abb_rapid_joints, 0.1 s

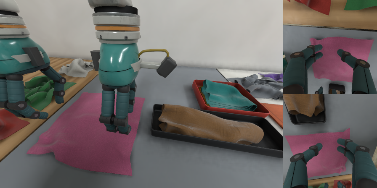R joints 86 17 -75 95 -97 88 93, 328 82 73, -10 0 -100, -99 -2 10, 38, tips 0 -28 146, 12 27 146, -12 27 146. L joints 81 82 -89 128 -92 70 64, 320 278 73, -10 -1 -99, 99 4 -10, 38, tips 0 28 145, 12 -27 146, -12 -27 146. Torso joints 481. Base. Head 12 38. Camera 193 18 248, 77 17 -62, 21 -98 0
T_ROB_R: MoveAbsJ [85.8,17.4,-75.1,95.4,-97.1,88.5,92.8], vmax, fine, tool0;
T_ROB_R: g_MoveTo 38.1;
T_ROB_R: Set_thumb [0.0,-28.4,145.5];
T_ROB_R: Set_index [11.5,26.8,146.5];
T_ROB_R: Set_middle [-11.5,26.8,146.5];
T_ROB_L: MoveAbsJ [80.6,82.3,-88.6,127.5,-91.6,70.0,64.2], vmax, fine, tool0;
T_ROB_L: g_MoveTo 38.0;
T_ROB_L: Set_thumb [0.0,28.2,145.4];
T_ROB_L: Set_index [11.5,-27.1,146.4];
T_ROB_L: Set_middle [-11.5,-26.6,146.4];
Set_torso [480.9];
Set_base [0.0,0.0,0.0];
Set_head [12.1,38.0];

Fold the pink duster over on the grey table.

T_ROB_R: MoveAbsJ [86.1,17.6,-75.1,95.0,-97.6,88.2,92.2], vmax, fine, tool0;
T_ROB_R: g_MoveTo 38.3;
T_ROB_R: Set_thumb [0.0,-29.3,145.6];
T_ROB_R: Set_index [11.5,27.5,146.1];
T_ROB_R: Set_middle [-11.5,27.5,146.3];
T_ROB_L: MoveAbsJ [80.8,82.3,-88.2,126.9,-91.8,69.9,63.9], vmax, fine, tool0;
T_ROB_L: g_MoveTo 38.4;
T_ROB_L: Set_thumb [0.0,28.3,145.4];
T_ROB_L: Set_index [11.5,-27.5,146.3];
T_ROB_L: Set_middle [-11.5,-27.4,146.5];
